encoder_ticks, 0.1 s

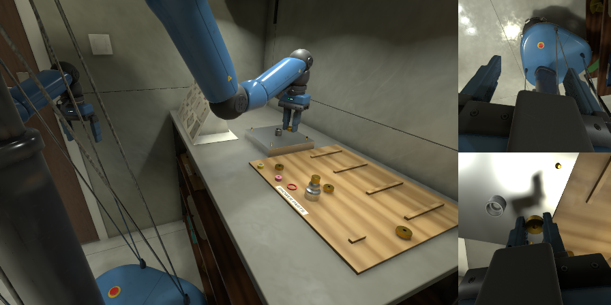R joints 28 23 87 0 -111 -4, 507 -446 89, -1 0 -100, -41 -91 0, 25. L joints 15 -30 135 0 -105 -1, 243 260 46, 0 0 -100, 25 -97 0, 94. Torso joints 743. Base. Camera -293 -485 377, 84 29 -46, 33 -94 1
2370,2310,3041,2045,788,1997,25,2221,1710,3579,2046,853,2037,94,743,0,0,2048

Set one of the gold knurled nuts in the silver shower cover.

2331,2378,2937,2050,831,1896,0,2222,1710,3579,2047,853,2037,94,743,0,0,2048
